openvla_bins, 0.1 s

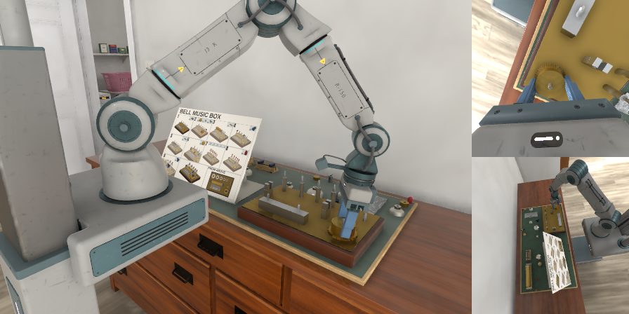R 264 168 721, -13 93 34, 18 -31 93, 55. Base. Camera 462, 0 -95 -31

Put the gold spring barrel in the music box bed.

128 130 128 128 128 128 105 128 128 128
